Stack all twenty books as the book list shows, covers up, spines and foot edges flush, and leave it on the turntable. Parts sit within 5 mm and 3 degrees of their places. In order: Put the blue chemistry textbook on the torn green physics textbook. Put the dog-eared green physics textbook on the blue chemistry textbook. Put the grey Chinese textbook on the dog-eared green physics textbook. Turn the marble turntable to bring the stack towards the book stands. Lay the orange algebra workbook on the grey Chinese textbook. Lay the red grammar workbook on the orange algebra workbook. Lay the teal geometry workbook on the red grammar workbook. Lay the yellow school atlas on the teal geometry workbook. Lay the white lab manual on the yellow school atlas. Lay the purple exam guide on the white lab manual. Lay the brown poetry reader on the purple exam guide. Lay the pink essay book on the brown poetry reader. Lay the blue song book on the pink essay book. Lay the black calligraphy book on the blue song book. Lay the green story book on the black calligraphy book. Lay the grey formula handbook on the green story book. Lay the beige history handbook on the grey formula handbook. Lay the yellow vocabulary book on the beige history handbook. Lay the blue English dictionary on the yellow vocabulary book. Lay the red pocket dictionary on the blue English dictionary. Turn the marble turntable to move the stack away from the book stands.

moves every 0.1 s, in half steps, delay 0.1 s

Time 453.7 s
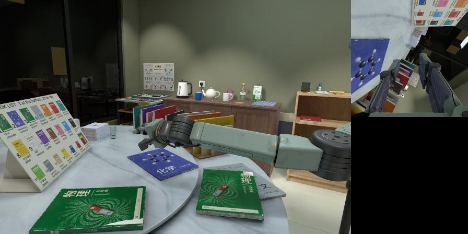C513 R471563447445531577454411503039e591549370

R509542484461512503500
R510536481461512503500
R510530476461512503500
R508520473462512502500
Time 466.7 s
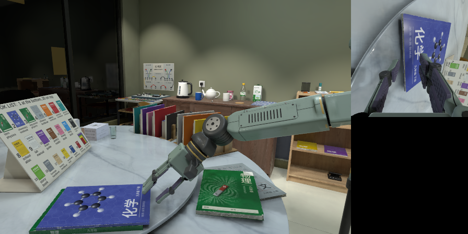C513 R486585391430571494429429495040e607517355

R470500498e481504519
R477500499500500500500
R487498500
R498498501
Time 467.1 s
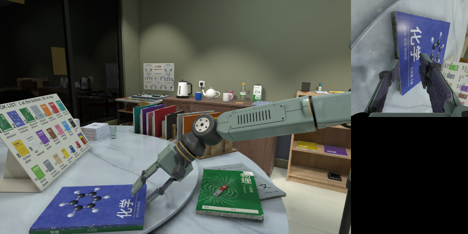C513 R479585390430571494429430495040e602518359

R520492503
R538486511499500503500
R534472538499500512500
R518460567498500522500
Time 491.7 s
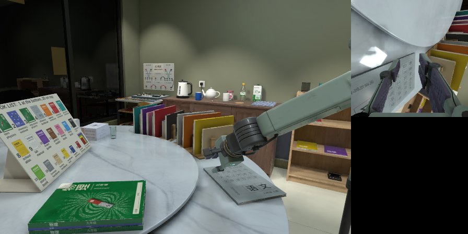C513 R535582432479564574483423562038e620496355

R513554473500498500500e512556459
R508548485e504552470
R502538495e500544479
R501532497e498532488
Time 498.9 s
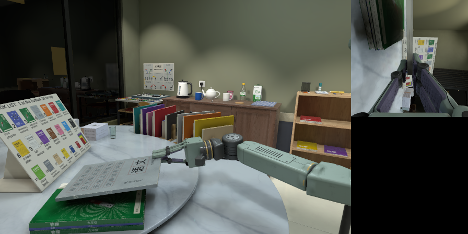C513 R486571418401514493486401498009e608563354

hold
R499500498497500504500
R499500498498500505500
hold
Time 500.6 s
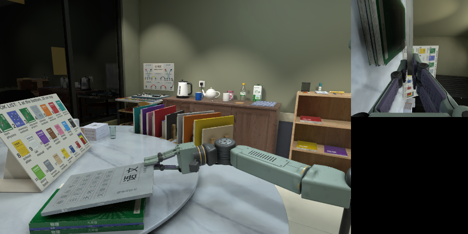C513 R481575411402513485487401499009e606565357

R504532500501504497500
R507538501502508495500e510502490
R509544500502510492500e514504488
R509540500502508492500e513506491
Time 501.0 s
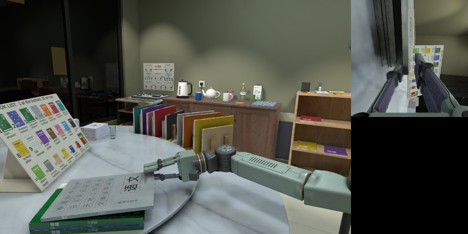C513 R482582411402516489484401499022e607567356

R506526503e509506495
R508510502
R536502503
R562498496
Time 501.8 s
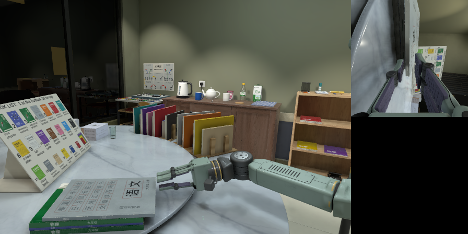C513 R493585402402519492481402498022e618568348

R490488439
R472494474
R463500495
R464500497
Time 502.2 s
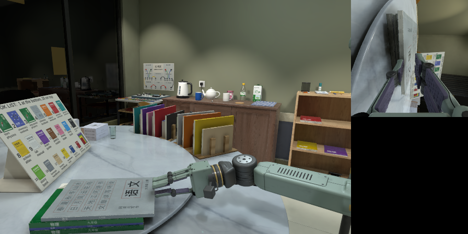C513 R489583392402519492481402498022e623564343

R470500498
R477500499
R487500500
R498498501
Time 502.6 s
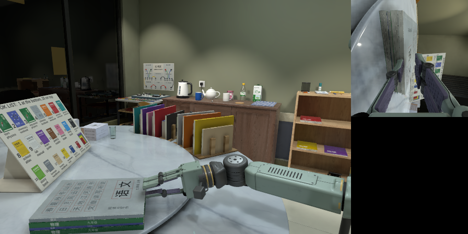C513 R484583391402519492481402498022e619564346

R520494503
R538486511
R534472538500500496500
R518460567501500493500e467462511
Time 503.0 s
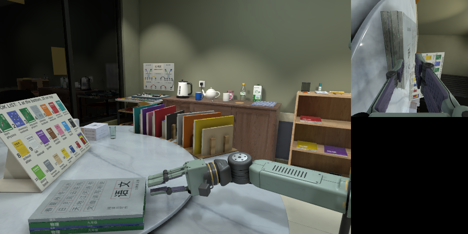C513 R488581393402519492481402498022e621564344

R506454588500500491500e447454524
R504454591500500491500e444456530
R504454584501500493500e446458534
R503460573501500493500
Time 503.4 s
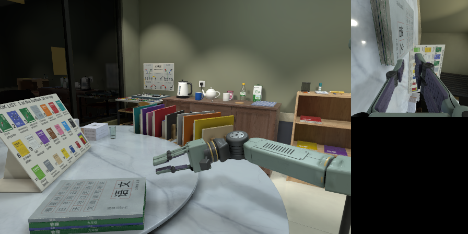C513 R490571412404525492475403498022e610553350

R500476543
R500492516
hold
hold
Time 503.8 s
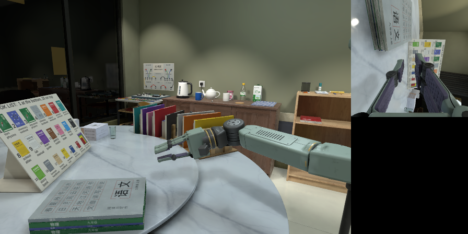C513 R490568417404527492473404498022e606551352

hold
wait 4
R502506499498512501478
R504512500494524501500
R508518498491532505500
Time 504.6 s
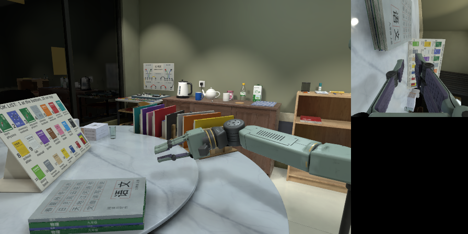C513 R490568418404527495473404499021e607551351

R508522502492538507500
R508526502495540503500
R507530501494538497500
R508530502494536489500
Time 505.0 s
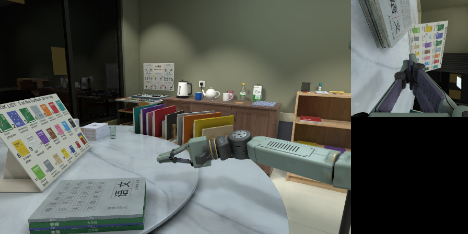C513 R492573418405525517477403511000e616551345

R506528503494534480500
R505526502491530475500
R505522502489526472500
R504524503487522468500
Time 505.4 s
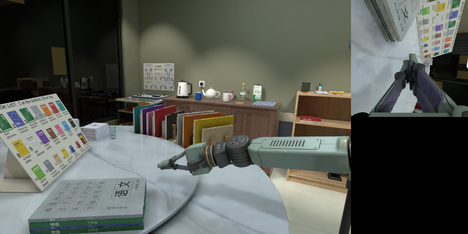C513 R493579418414536537470407521000e616534344

R503518501486518469500
R501512502486514474500
R500504500489510479500e469408594
R499506503490510481500e479452562
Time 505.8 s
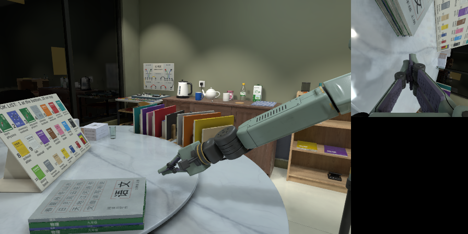C513 R494583419429555544456417534000e608502361

R501514502488510477500e481482540
R502518504485512472500e476494536
R502518504482512471500e472496540
R501516502481512474500e471500543
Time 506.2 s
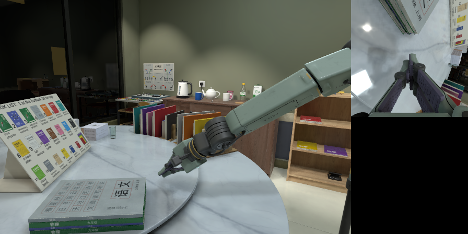C513 R494585419443569544447428545000e604496371

R501518502486510478500e473506535
R501520502489506483500e478512523
R501522502493504490500
R501526502
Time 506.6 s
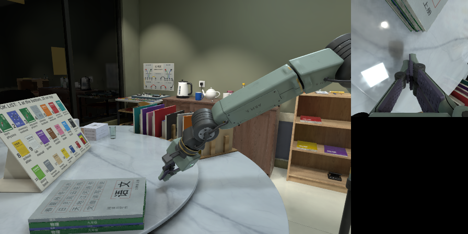C513 R494589420458582539440443556000e598498378

R500526500e492520493
R500522500e494520489
R500512500500500500500e497514490
R501510506e497510495
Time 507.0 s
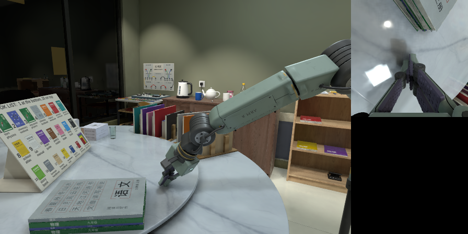C513 R494593420459583539440444557000e597500377

R503510510e498506496
R506510515e498506496
R508510523e497504499
R512510530e497502504
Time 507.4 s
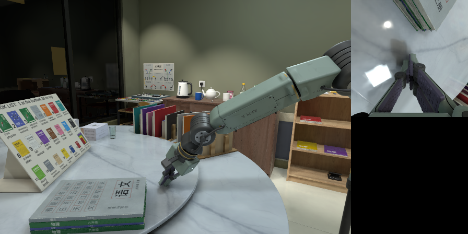C513 R494593420459583538440444557000e597501376

R513510536e498500505
R514510543e496502505
R516510546e494502506
R516510551e493502508
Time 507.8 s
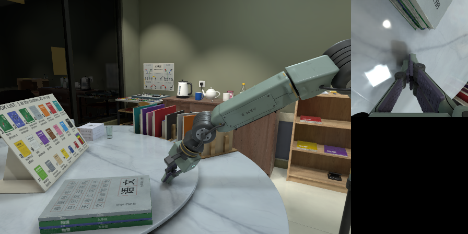C513 R496593426459583538440444557000e597500377

R515510558e493500513
R515510562e490504515
R515510569e488506516
R514510572e484510517
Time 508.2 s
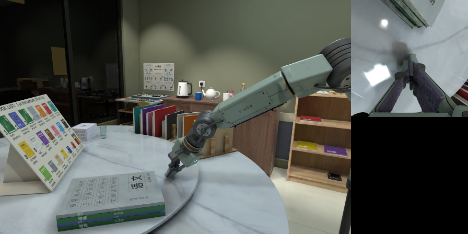C513 R499593436459583538440444557000e596499379

R513510561e486510517
R507510535
hold
R502510495
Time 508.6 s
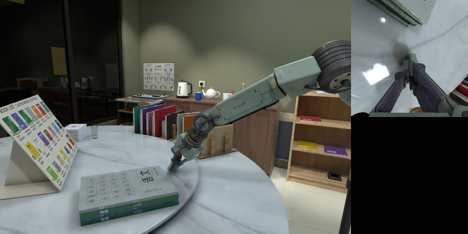C513 R501593448459582539440443557000e594500382

hold
R501510497
R502510517e492506507
R504510546e485512515
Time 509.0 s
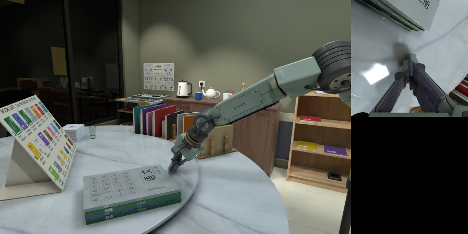C513 R501593448459582539440443557000e594500382

R505510568e478518523
R504510575e478520528
R501510574e477524528
R499510573e476530527
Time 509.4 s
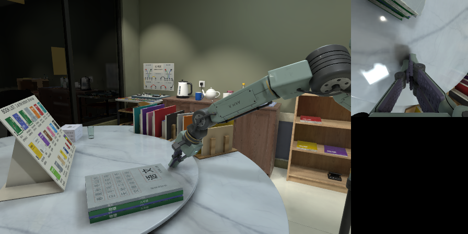C513 R501593457459583538440444557000e591503385

R495510575e473538526
R493510572e472542529
R492508570e474534537
R490508567
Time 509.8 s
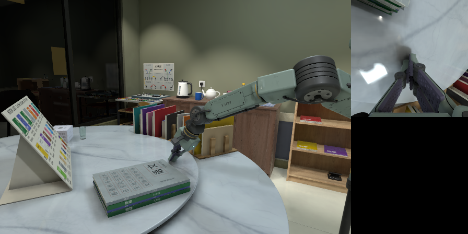C513 R500593472459583538440444557000e587509390

R488508566
R486508567
R483508566
R481508567
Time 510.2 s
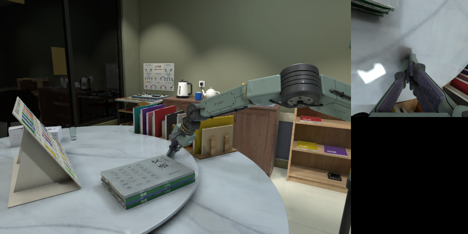C513 R497593486459583538440444557000e582514403

R479508566
R478508564
R476508561
R476508556
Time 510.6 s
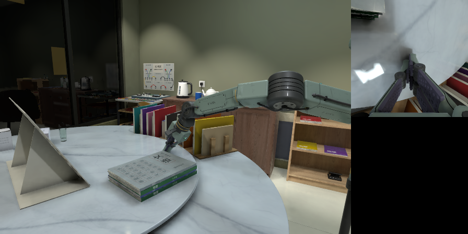C513 R493593497459583538440444557000e579518412

R477508551
R479508545
R480508538
R482508535
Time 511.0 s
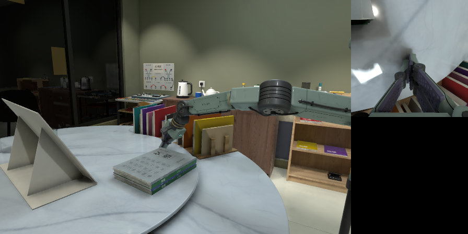C513 R488593507459583538440444557000e578524424

R484508529
R486508524
R490508519
R493508513
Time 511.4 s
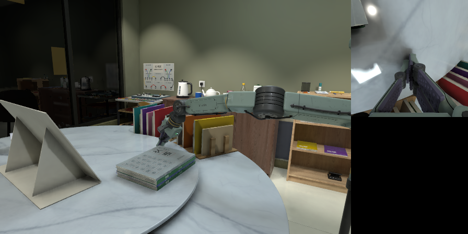C513 R484593513459583538440444557000e578529432

R496508509
R498508508
hold
hold
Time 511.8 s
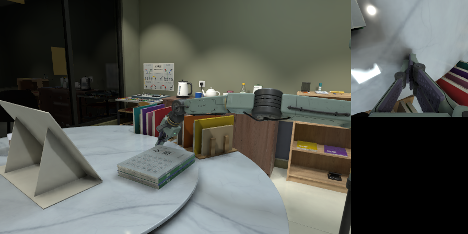C513 R483593515459583538440444557000e578531436

R501494502
R501478502
R499454503
R500438500
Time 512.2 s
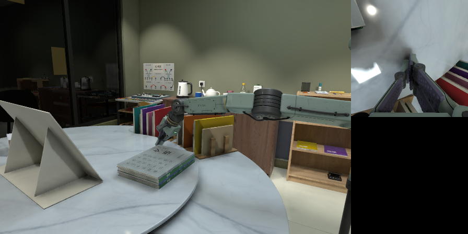C513 R483591516459583538440444557000e579530436

R500432500
R500436500
R501458502
hold
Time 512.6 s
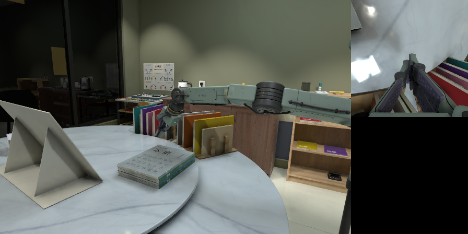C513 R483578515459583539440444557000e579524437

hold
hold
R523488472496504497529
R550478441493508495500
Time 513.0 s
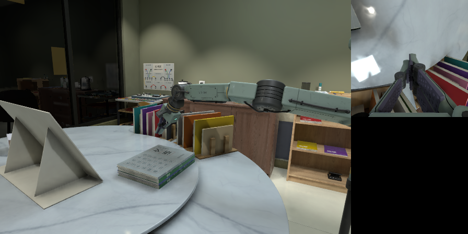C513 R483576516459583539440444557000e580523437

R566472417490510494500
R573478415489510492500
R574482414489510492500
R576482414491512491500e520472394
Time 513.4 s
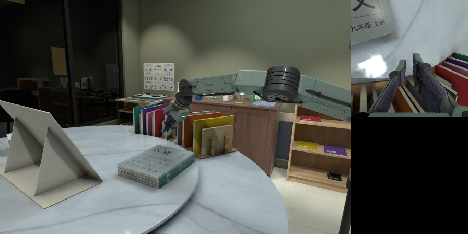C513 R495572502464586536442449564018e581511417

R574480414490512490500e517502393
R572482414488512491500e515522397
R573480413488510491500e522514406
R574480414489510492500e529510410
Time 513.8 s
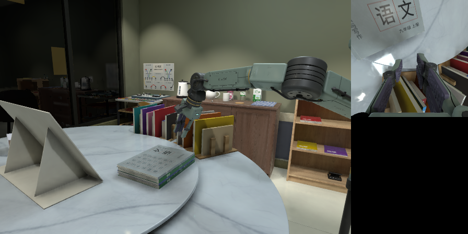C513 R510568485471590532445457571029e585508395

R574480414489512492500e532506417
R574480414488512491500e536502424
R573480415488512491500e536512428
R574480414488510491500e540510431
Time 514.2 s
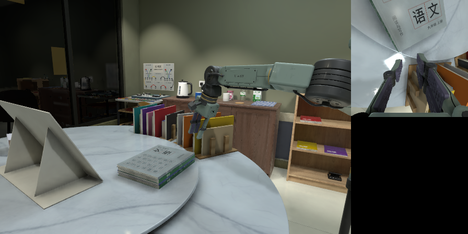C513 R525564467477594527449465578029e592509378

R576482414488510491500e548498433
R573480415489512492500e554486439
R574480417489512492500e557486442
R576480414486512491500e561484444
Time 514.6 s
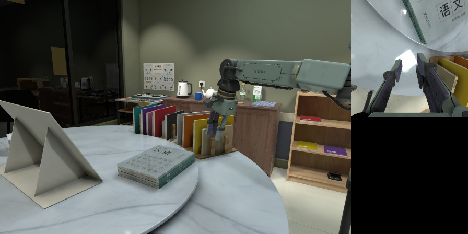C513 R542559448484597521454474585029e605508360

R576482414486510491500e556508443
R575480416488510491500e550524446
R575482416488510491500e556520447
R574480414488512491500
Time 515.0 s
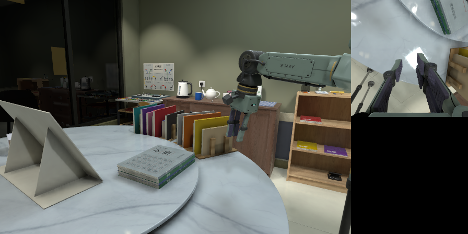C513 R558555431490599514459483590029e617511349

R575480416489512492500
R575482416489510492500
R574482417488510491500e582484467
R572482418488510491500e582484472
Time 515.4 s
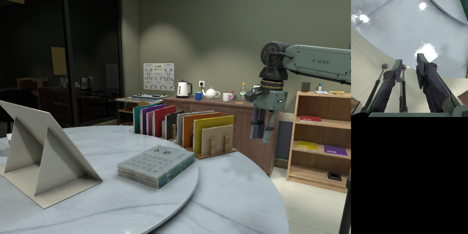C513 R571552416494600508465491593029e629511342

R561486433489510492500
R548492447492508493500
R529496469
R511498487
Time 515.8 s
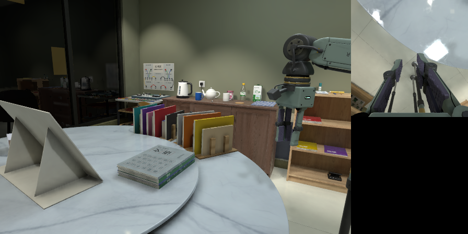C513 R584549402499600501471499596029e643509337

hold
hold
hold
B500499500
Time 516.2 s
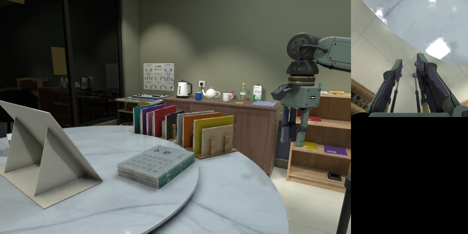C513 R585549400500600500472500596029e645509336

B500497501
B500494501
B500490502
B500487502
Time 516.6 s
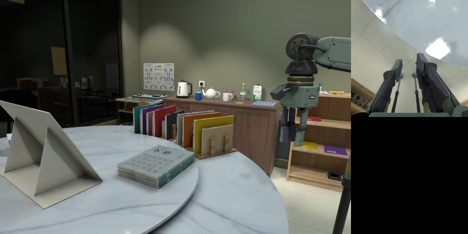C513 R585549402500600500471500596029e645509337

B500485503
B500483503
B499481503
B499478503
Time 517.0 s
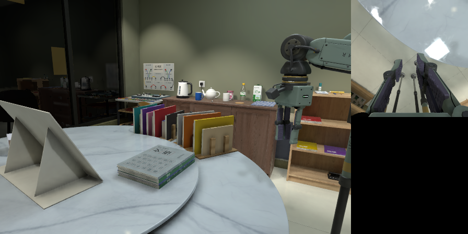C513 R583549407500600500471500596029e644509343

B499475504
B500472505
R500500500 B500470506
B500468506
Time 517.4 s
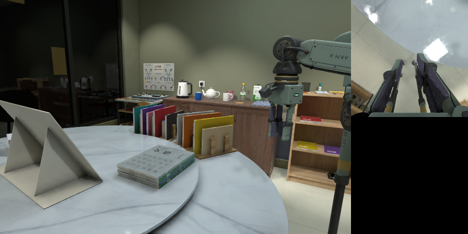C513 R581549415500600500469500595029e643509351

B499466506
B499464506
B499462506
B500460507
